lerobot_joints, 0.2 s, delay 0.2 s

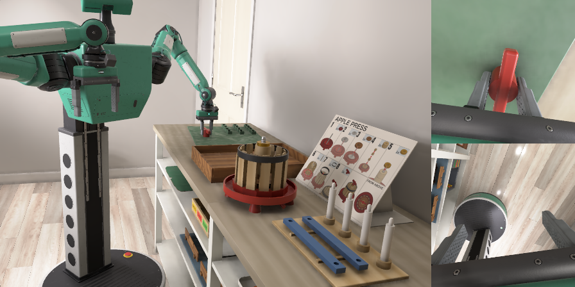R joints 119 67 -101 119 -72 98 -127, 463 -327 321, 0 0 -100, 0 -100 0, 110. L joints 59 136 -113 122 -93 40 -49, 56 631 34, 1 0 -100, -53 -85 0, 36. Torso joints 689. Base. Camera 1413 -971 530, -61 75 -26, 77 64 5
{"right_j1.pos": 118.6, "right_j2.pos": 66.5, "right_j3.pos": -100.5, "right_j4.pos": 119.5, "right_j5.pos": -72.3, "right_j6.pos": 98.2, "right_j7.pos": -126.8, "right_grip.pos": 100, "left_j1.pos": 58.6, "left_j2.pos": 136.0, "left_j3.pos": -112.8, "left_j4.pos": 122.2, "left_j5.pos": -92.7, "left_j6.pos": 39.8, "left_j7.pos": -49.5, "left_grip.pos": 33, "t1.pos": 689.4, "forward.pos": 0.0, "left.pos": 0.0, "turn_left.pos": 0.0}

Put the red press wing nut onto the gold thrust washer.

{"right_j1.pos": 118.5, "right_j2.pos": 66.4, "right_j3.pos": -100.6, "right_j4.pos": 119.4, "right_j5.pos": -72.4, "right_j6.pos": 98.1, "right_j7.pos": -126.8, "right_grip.pos": 100, "left_j1.pos": 56.1, "left_j2.pos": 137.7, "left_j3.pos": -102.0, "left_j4.pos": 127.2, "left_j5.pos": -89.4, "left_j6.pos": 46.8, "left_j7.pos": -44.0, "left_grip.pos": 0, "t1.pos": 689.9, "forward.pos": 0.1, "left.pos": 0.0, "turn_left.pos": 0.0}
